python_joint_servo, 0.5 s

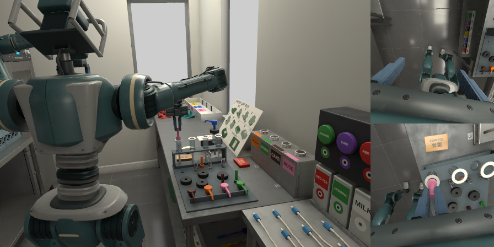R joints 103 53 -111 99 96 -78 29, 474 -278 224, 0 0 -100, 26 -96 0, 11. L joints 142 41 -102 112 134 -97 70, 322 144 487, 0 0 -100, 0 -100 0, 110. Torso joints 476. Base. Camera -707 -430 595, 96 9 -28, 8 -100 -5
right.servo_j([1.804, 0.931, -1.942, 1.730, 1.676, -1.368, 0.498])
right.gripper.move(0.011)
left.servo_j([2.476, 0.712, -1.778, 1.950, 2.344, -1.700, 1.217])
left.gripper.move(0.110)
torso.move(0.476)
base.move(0.000, 0.000, 0.000)

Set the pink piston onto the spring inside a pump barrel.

right.servo_j([1.777, 0.927, -1.947, 1.725, 1.657, -1.345, 0.500])
right.gripper.move(0.009)
